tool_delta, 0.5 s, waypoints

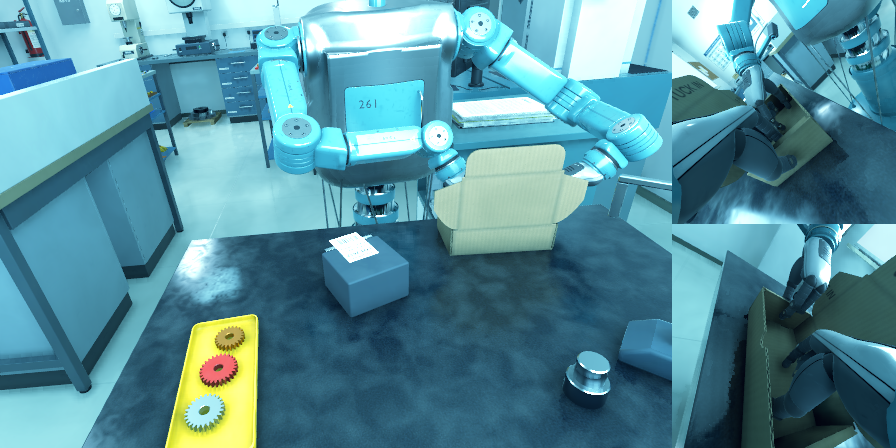R 274 460 769, 0 100 1, 82 0 -57, 37, tips 14 11 124, 15 81 125, 7 44 73. L 406 440 754, -18 98 -2, 98 18 0, 0, tips 16 -39 123, 18 -57 124, 7 -45 62. Base. Camera 477, -4 48 88, 100 8 0

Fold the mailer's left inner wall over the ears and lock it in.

R499499512500499500499t501500500i500500500m500500500 L500501504495502500500t502480491i502522489m500500501 B500500500
